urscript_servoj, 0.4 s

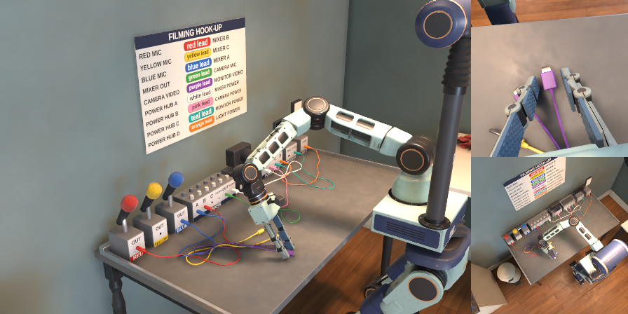R joints -1 73 65 90 -43 79 -118, 313 325 25, -49 -11 -87, -22 98 0, 38. Torso joints 334. Base. Camera -370 1453 899, 57 -73 -39, -79 -61 -3
servoj([-0.0148, 1.2828, 1.1392, 1.5644, -0.7501, 1.3744, -2.0645])
rq_move(185)
set_torso([0.334])
set_base([0.000, 0.000, 0.0000])

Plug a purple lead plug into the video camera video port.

servoj([-0.0168, 1.2847, 1.1367, 1.5633, -0.7513, 1.3735, -2.0641])
rq_move(203)
set_base([0.000, 0.000, -0.0001])
